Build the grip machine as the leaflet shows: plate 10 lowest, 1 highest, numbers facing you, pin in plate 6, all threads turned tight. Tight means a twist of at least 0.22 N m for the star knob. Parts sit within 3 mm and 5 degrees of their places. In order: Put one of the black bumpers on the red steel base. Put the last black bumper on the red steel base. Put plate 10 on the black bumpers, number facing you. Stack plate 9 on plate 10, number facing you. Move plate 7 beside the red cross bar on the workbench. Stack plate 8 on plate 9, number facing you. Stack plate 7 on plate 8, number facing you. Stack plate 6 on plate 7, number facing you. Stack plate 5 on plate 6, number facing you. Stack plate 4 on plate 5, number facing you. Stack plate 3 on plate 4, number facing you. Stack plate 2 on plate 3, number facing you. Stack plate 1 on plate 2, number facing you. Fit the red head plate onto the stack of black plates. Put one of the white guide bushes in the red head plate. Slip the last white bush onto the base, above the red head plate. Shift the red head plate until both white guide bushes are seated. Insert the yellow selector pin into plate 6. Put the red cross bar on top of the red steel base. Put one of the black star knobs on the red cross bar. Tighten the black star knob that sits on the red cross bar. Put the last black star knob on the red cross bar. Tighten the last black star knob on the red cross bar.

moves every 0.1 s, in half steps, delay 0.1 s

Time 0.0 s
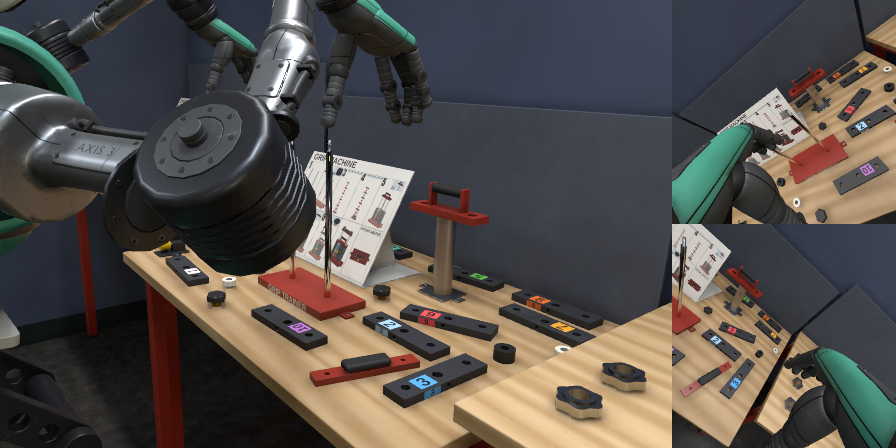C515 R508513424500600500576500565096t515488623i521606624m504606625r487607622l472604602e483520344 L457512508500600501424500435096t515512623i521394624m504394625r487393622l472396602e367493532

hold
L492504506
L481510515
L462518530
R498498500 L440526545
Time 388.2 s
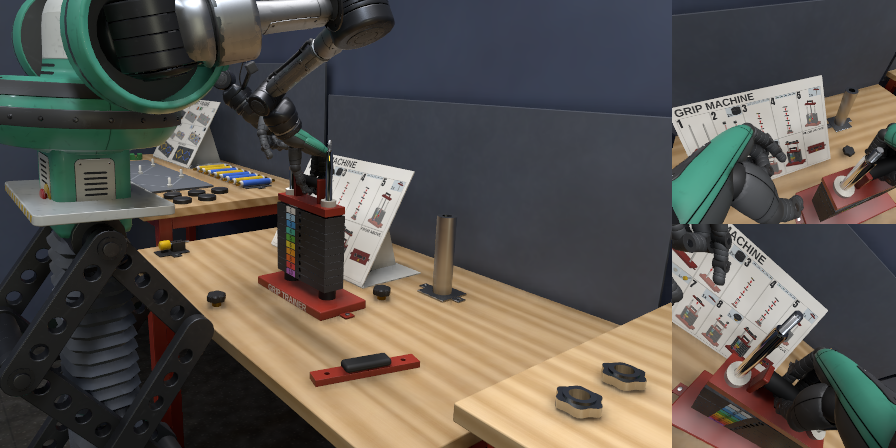C515 R486561552499600500580501559000t515545622i519555624m504547623r488552621l473564609e507478470 L469547587523585453419490442030t515484624i515422626m506456574r490460566l479461560e352497590

R500492498i502485494m500496498
R500494498
R500498498
R498498500t502524488i499484493l499499500
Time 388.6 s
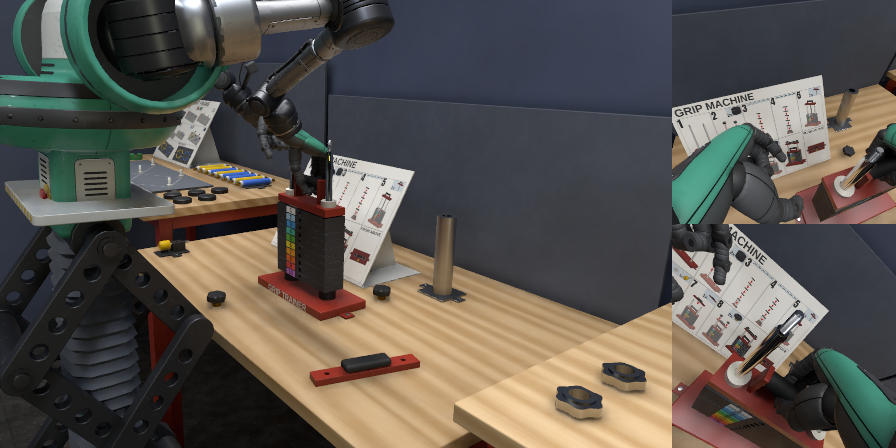C515 R486561552499600500580501559000t516545622i521555624m504548623r488551621l473564609e507478470 L469547587523585453419490442030t515484624i515422626m506456574r490460566l479461560e352497590

R498498500
Rt501518492i500487495r500497499
R500498498t501506497i501495498m500499499r500499500l501500500
Rt501500500i501500500m500501500r500501500
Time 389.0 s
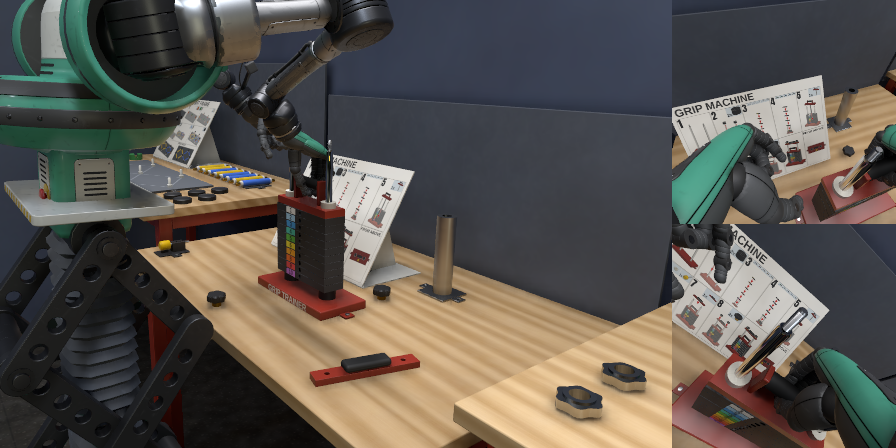C515 R486562552499600500580500559000t516543622i520555624m504548623r488552621l473564609e506479470 L469547587523585453419490442030t515484624i515422626m506456574r490460566l479461560e352497590

Rt500499500i501501500m500502500r500501500l501501500
Rt500499500i501502500m500502500r500502500l500502500
Rt500498500i500502500m500503500r500503500l500503500
Rt499494500i500506500m500508501r500504499l500504500
Rt499484501i500513500m500516501r500510500l500511500
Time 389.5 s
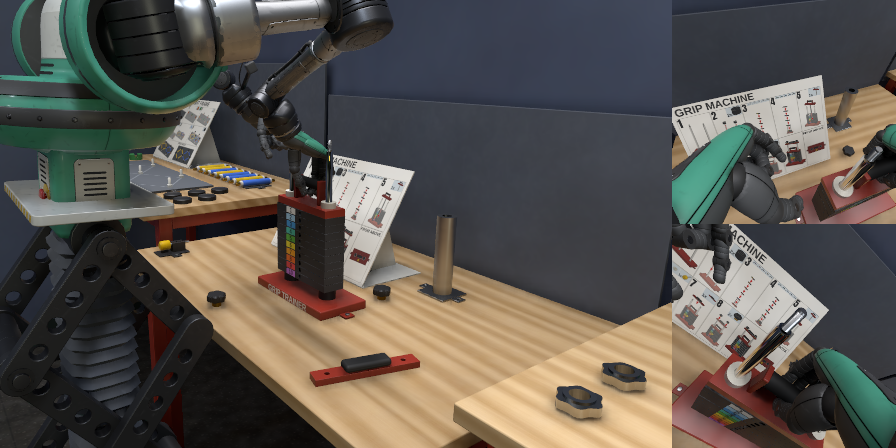C515 R486561552500600500581500559001t516540623i521559625m504553623r488555621l473568609e506479470 L469547587523585453419490442030t515484624i515422626m506456574r490460566l479461560e352497590

Rt499482502i500515501r500514501l500514500
Rt500487501i500509501m500514501r500510500l500509500
Ri500502500r500509500l500502500
Rt500497500l500498500
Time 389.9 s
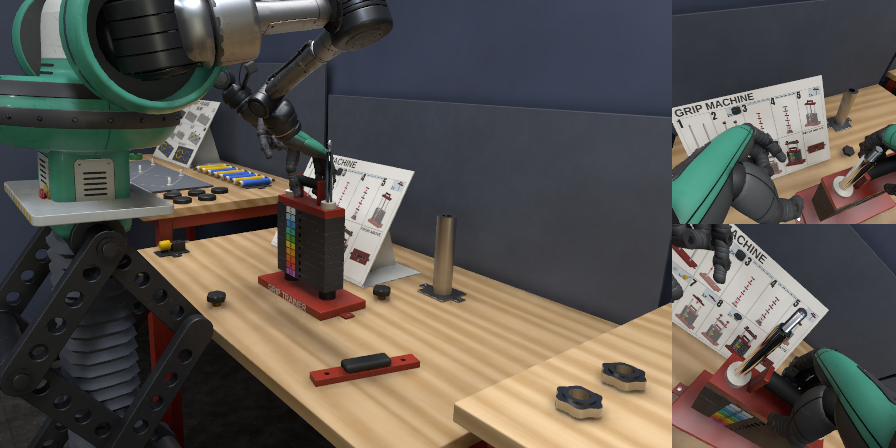C515 R486561552500600500581500559034t515523624i521573625m504571625r488569621l473580609e506479470 L469547587523585453419490442030t515484624i515422626m506456574r490460566l479461560e352497590

Rl500497500
Rl500496500
Ri500501500
hold
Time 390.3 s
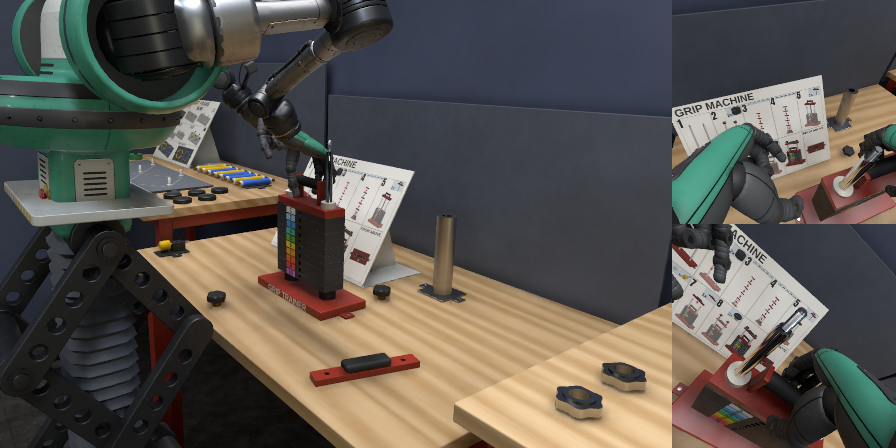C515 R486561552500600500581500559036t515521624i521572625m504572625r488573621l473575609e506479470 L469547587523585453419490442030t515484624i515422626m506456574r490460566l479461560e352497590

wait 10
R500502498
hold
hold
hold
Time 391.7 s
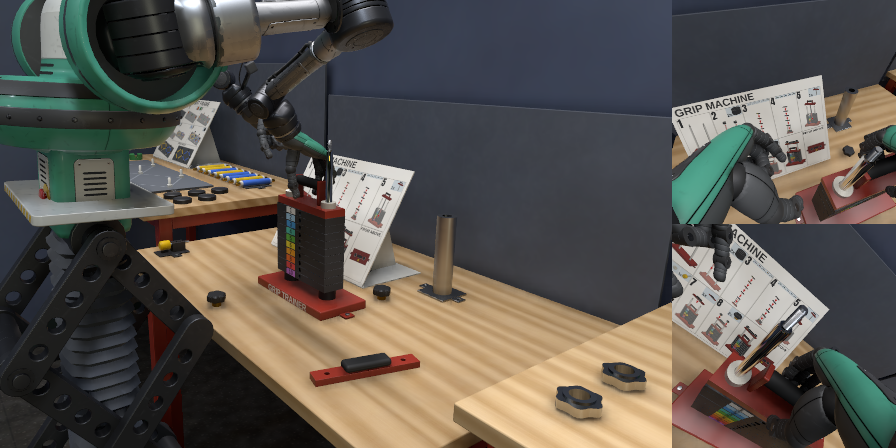C515 R486562552500600500581500559036t515521624i521573625m504572625r488573621l473575609e506479470 L469547587523585453419490442030t515484624i515422626m506456574r490460566l479461560e352497590

R500488500
R498472500
R494454498e498468492
R488442495
R475442485
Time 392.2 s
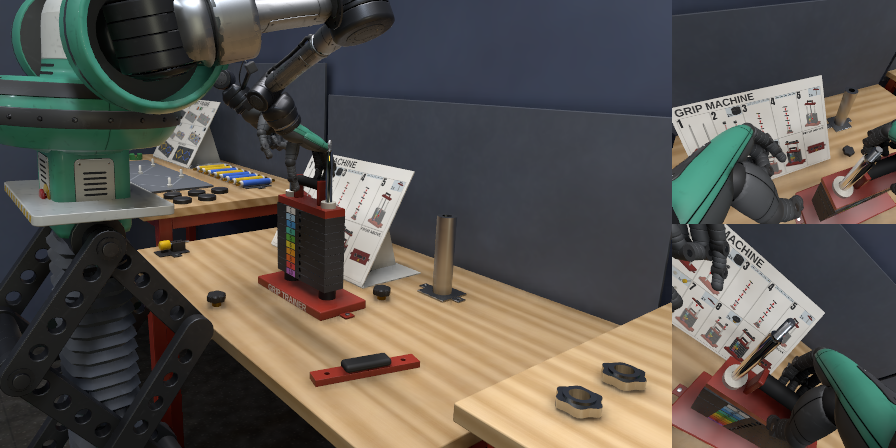C515 R485555552500600500581500559036t515521624i521573625m504572625r488573621l473575609e506474469 L469547587523585453419490442030t515484624i515422626m506456574r490460566l479461560e352497590

R463452474
R452466465
R448474461
R456484468e494480500
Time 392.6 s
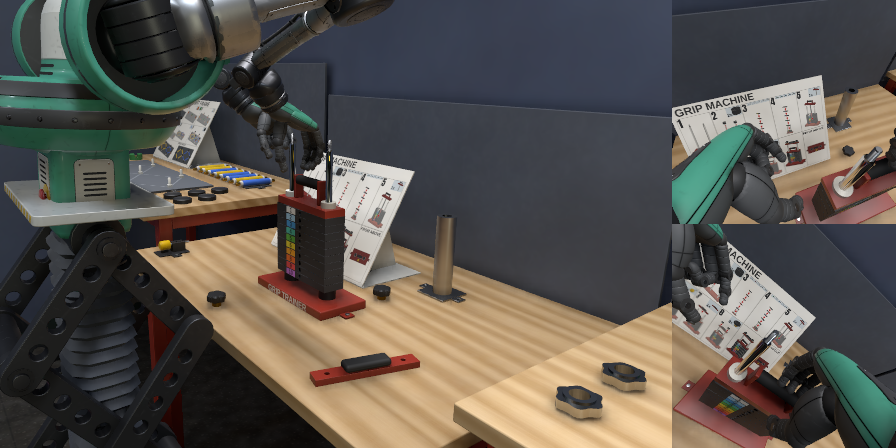C515 R477546546500600500581500559036t515521624i521573625m504572625r488573621l473575609e506469467 L469547587523585453419490442030t515484624i515422626m506456574r490460566l479461560e352497590

R471490480e494486502
R485496491
hold
hold
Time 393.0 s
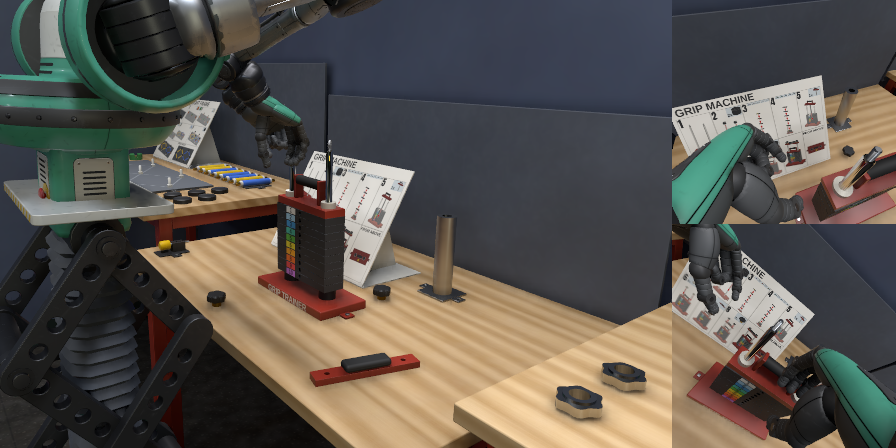C515 R471544542500600500581500559036t515521624i521573625m504572625r488573621l473575609e505468467 L468547587523585453419490442030t515484624i515422626m506456574r490460566l479461560e352497590

hold
R500498498
hold
Le500510498
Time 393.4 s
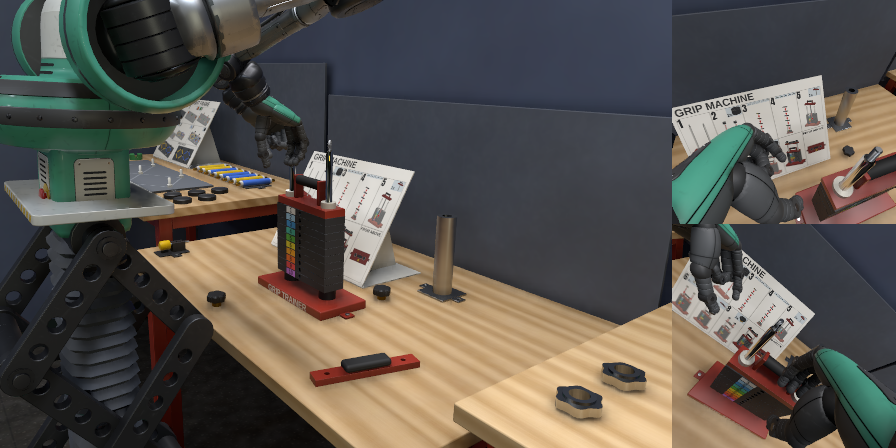C515 R471544542500600500581500559036t515521624i521573625m504572625r488573621l473575609e505467467 L469547587523585453419490442030t515484624i515422626m506456574r490460566l479461560e352497590

Le496520496
hold
Le498524496
Le502528496
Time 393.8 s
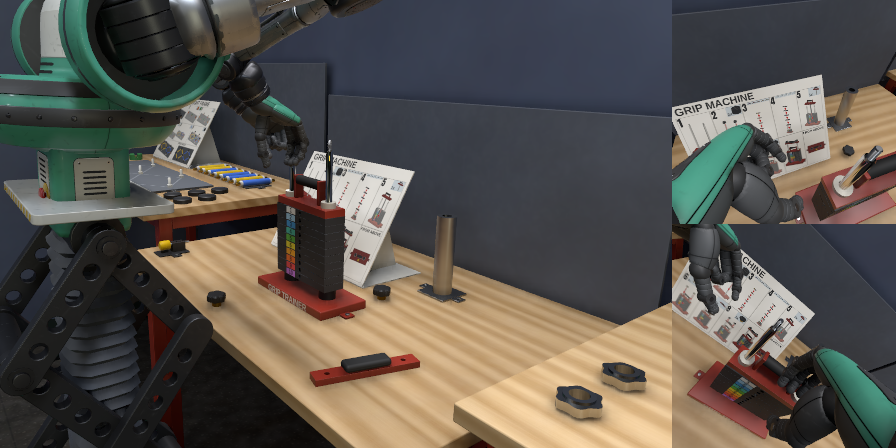C515 R471544542500600500581500559036t515521624i521573625m504572625r488573621l473575609e505467467 L469546587523585453419490442030t515484624i515422626m506456574r490460566l479461560e352501590

L500502498e500530494
Le502530494
Le502536492
Le503544490
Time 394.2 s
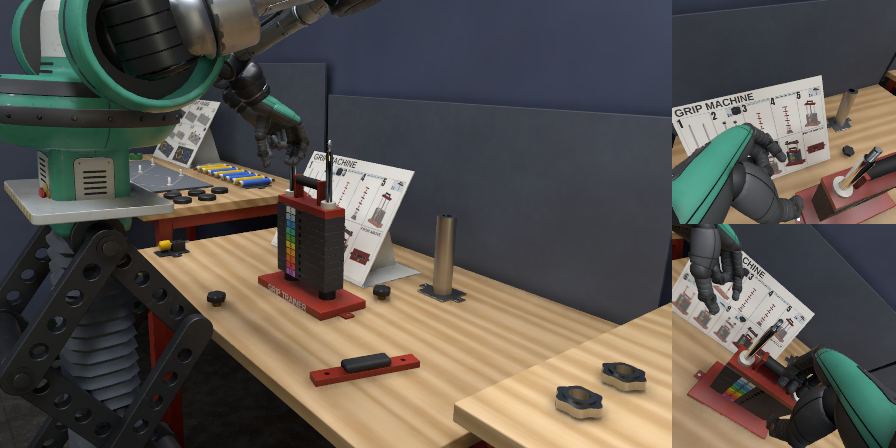C515 R471544542500600500581500559036t515521624i521573625m504572625r488573621l473575609e505467467 L469547587523585453419490442030t515484624i515422626m506456574r490460566l479461560e352508588

Le505552486
Le509556483
Le509540487
R500500500
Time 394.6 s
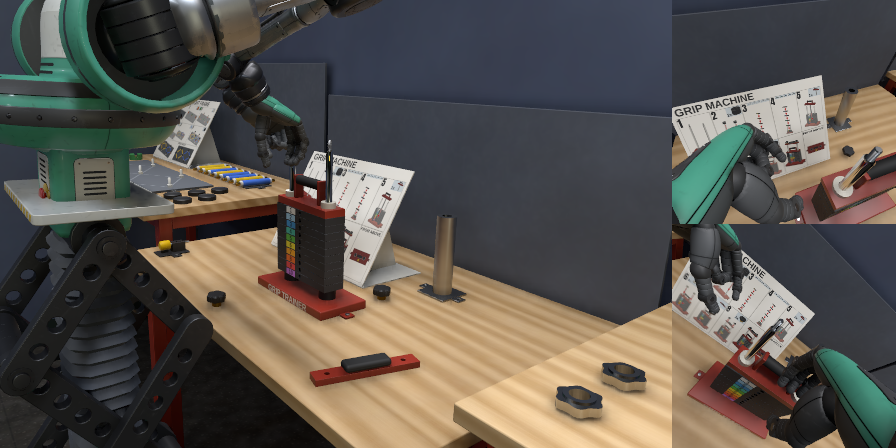C515 R471544542500600500581500559036t515521624i521573625m504572625r488573621l473575609e505467467 L468547587523585453419490442030t515484624i515422626m506456574r490460566l479461560e353518585

hold
hold
L489492513502504502500t500499500i500503500
L476484529506510504500
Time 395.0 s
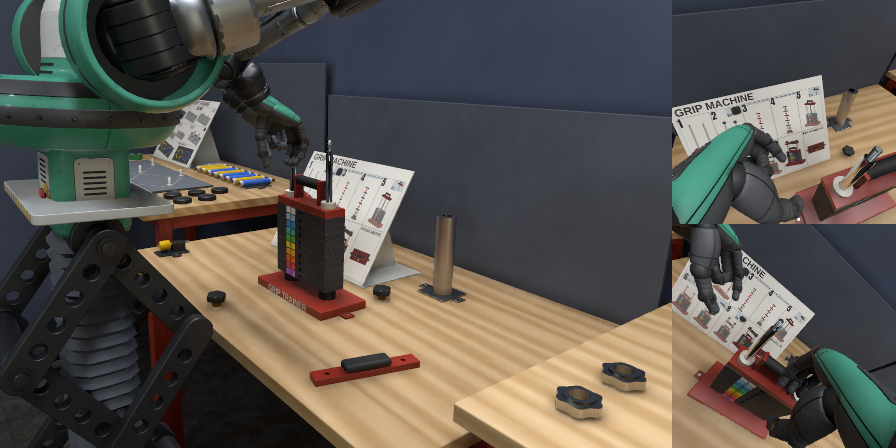C515 R471544542500600500581500559036t515521624i521573625m504572625r488573621l473575609e505467467 L468546588523585453418490443029t515484624i515423626m506456574r490460566l479461560e353517585

L455476553510516507500t501494499i501508499m500500498r500499498l500500498
L438472570517524509500t500499500i500502500m500500501r501500500l500501500
L422474582521530511500t500499500i500499500m500500501r500500501
L415482585523534511500l500500501
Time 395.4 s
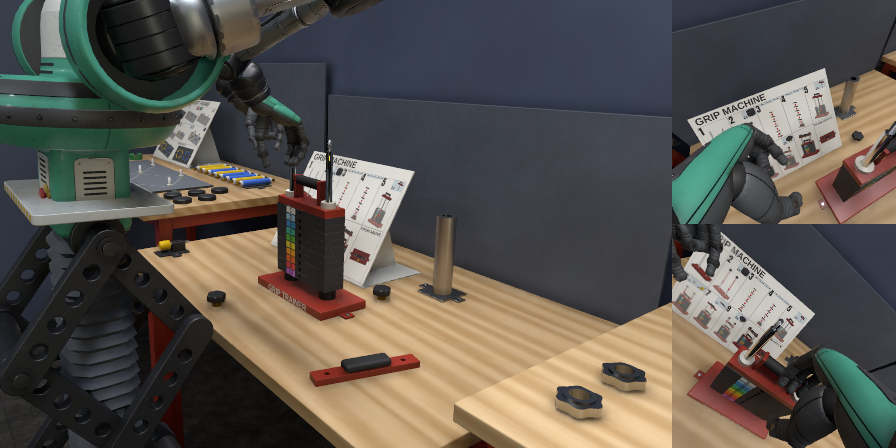C515 R471544542500600500581500559036t515521624i521573625m504572625r488573621l473575609e505467467 L455541602511591460411491456025t515481624i515426625m506457574r490460566l478461559e348508586

L408500581527536511500e468450494
L408514575531540508500e473488487
L405532565532544508500e477536477
L403548559536546506500
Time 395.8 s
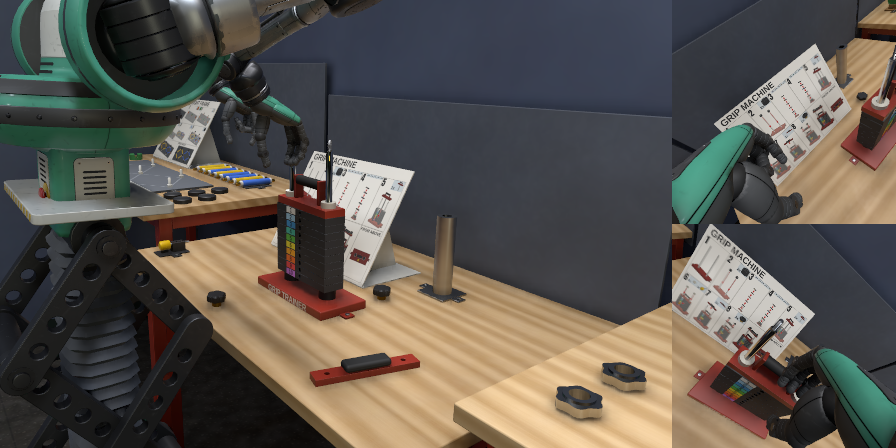C515 R471544542500600500581500559036t515521624i521573625m504572625r488573621l473575609e505467467 L436544619497598480402493480025t515481624i515425625m506457574r490460566l478461560e342506584

L402562547538550502500l501500500
L404572535540552500500
L409580521542554496500
L414582509544554492500
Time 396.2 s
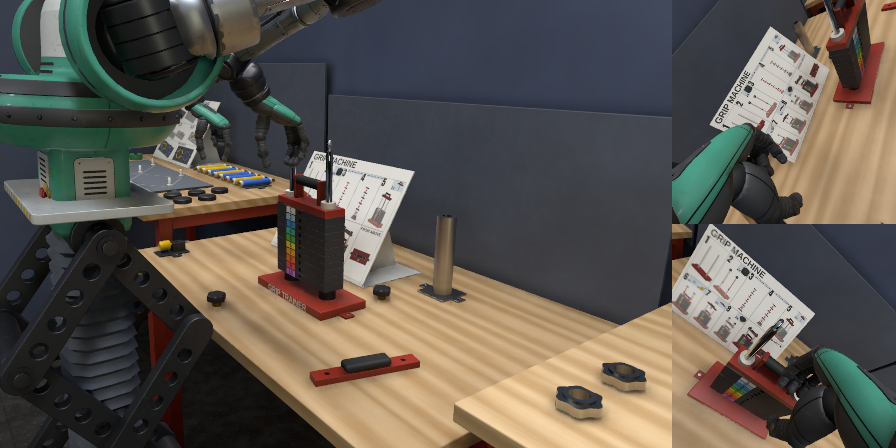C515 R471544542500600500581500559036t515521624i521573625m504572625r488573621l473575609e505467467 L417558629497599510401496515025t515481624i515425625m506457574r490460566l479461560e336521573

L420582496542552490500
L425580486537552486500
L429580480533550482500
L429580476531548480500
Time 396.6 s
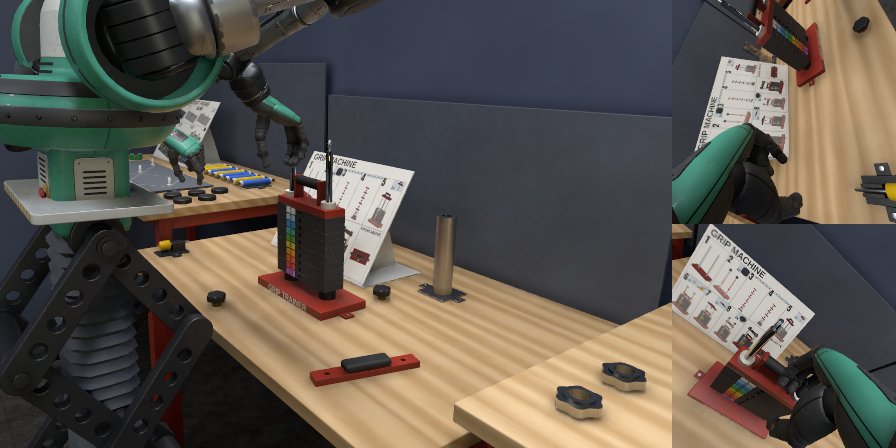C515 R471544542500600500581500559036t515521624i521573625m504572625r488573621l473575609e505467467 L401575628517592534413498549025t515481624i515425625m506457574r490460566l479461560e330533556

L426582474527544480500
L422584472523542479500
L420584474521538479500
L425580478517534481500
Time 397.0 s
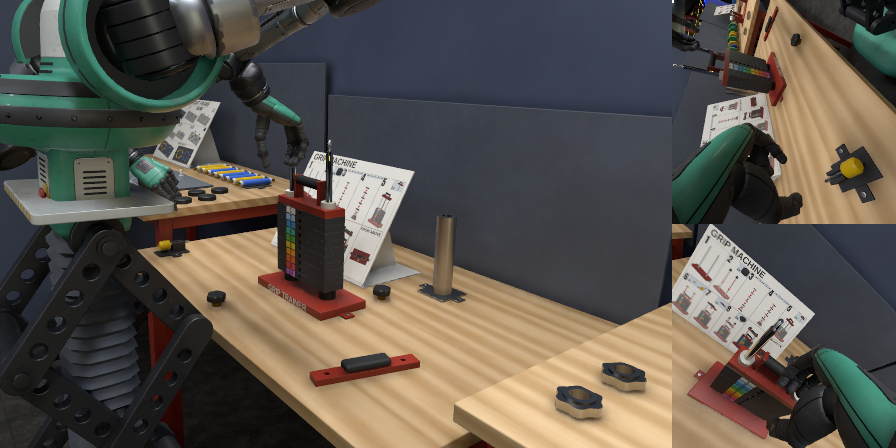C515 R471544542500600500581500559036t515521624i521573625m504572625r488573621l473575609e505467467 L386591623543581541431500572025t515481624i515425625m506457574r490460566l479461560e330539545

L443564483511526485500
L461544490508516492500
L482522495504508498500
hold
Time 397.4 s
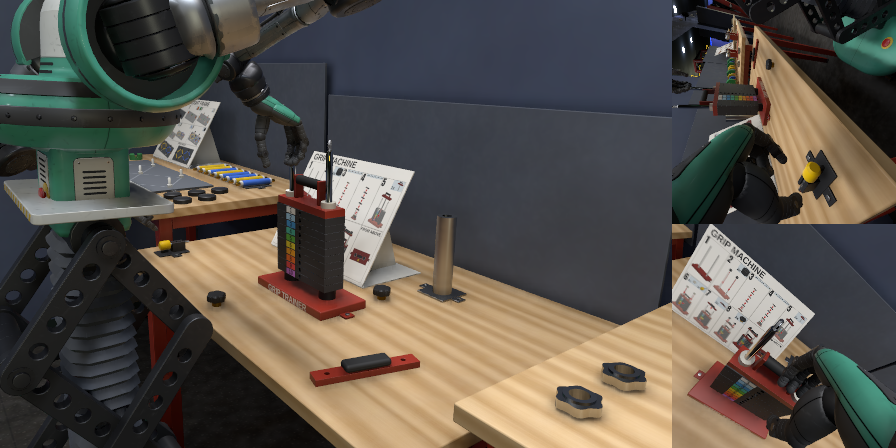C515 R471544542500600500581500559036t515521624i521573625m504572625r488573621l473575609e505467467 L377601621554574539441500581025t515481624i515425625m506457574r490460566l479461560e332541545

hold
hold
L508510500
L516522501500498500500t500498500i500503500
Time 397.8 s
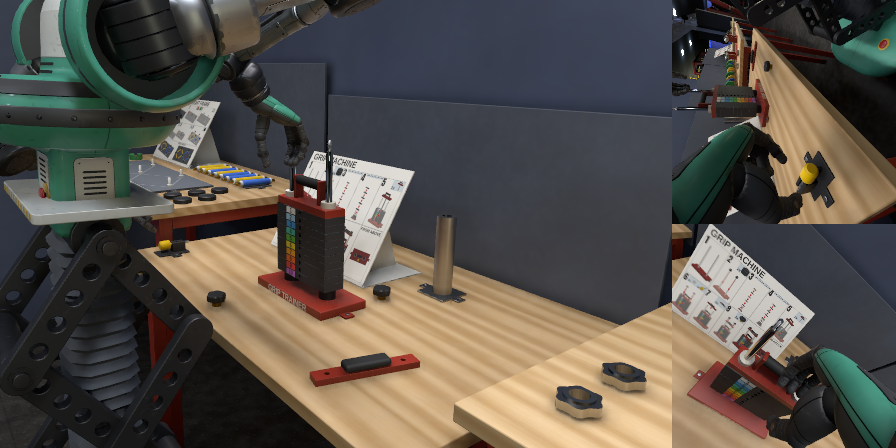C515 R471544542500600500581500559036t515521624i521573625m504572625r488573621l473575609e505467467 L378602620554574539441500581025t515481624i515425625m506457574r490460566l479461560e332541545

L526534501t500497500
L534542500500498500500t500492499i500507499m500500498r500500498l500500498
L532544504t499500500i500501500m500499500r501500500l500500499e521512513
L525538509500498500500t500496499i500506499m500500499r500500499
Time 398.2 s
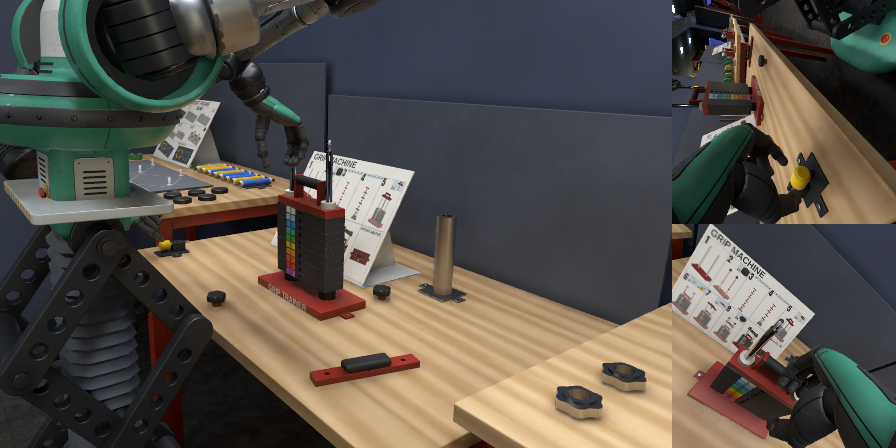C515 R471544542500600500581500559036t515521624i521573625m504572625r488573621l473575609e505467467 L384610621554574540440500580018t515476624i515430625m506456573r490460565l479461559e336544547

L515526509t500502501i500499501m500500501r500500501l500500501
L510516505
hold
Li500499500
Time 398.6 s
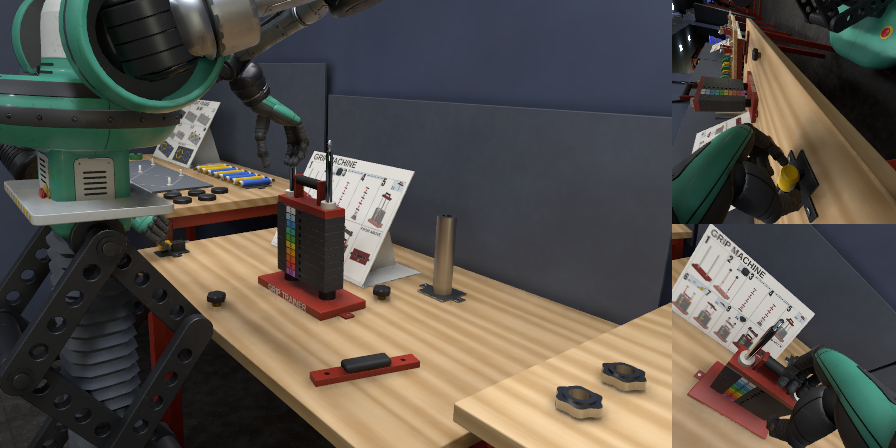C515 R471544542500600500581500559036t515521624i521573625m504572625r488573621l473575609e505467467 L387615622554574540440500580020t515478625i515429626m506457574r490460566l478461559e339545549

hold
Lt500494500i500507500
Li500506500
Lt500494500i500507500
L500500500t500495500i500507500
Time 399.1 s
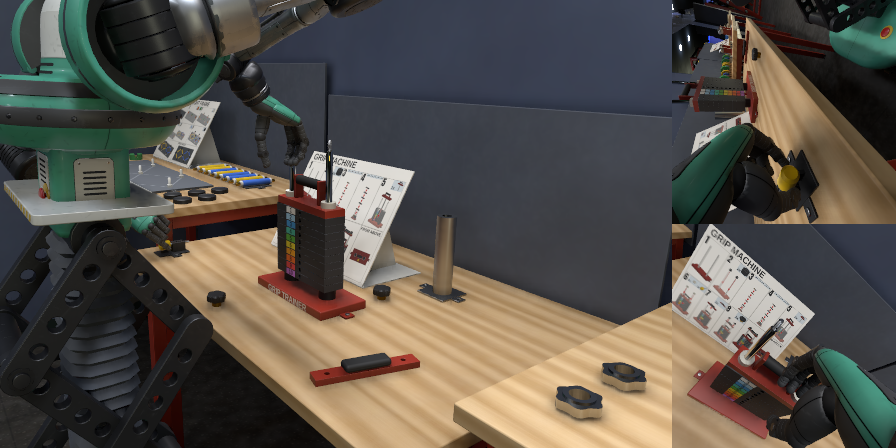C515 R471544542500600500581500559036t515521624i521573625m504572625r488573621l473575609e505467467 L387614622553574540440500580013t515473625i516434626m506457574r490460566l478461559e339545549

Lt500500499i500507500
Lt501495498i501507498
Lt501488497i501511496m500500497r500500497l501500498
Lt502482495i502513494
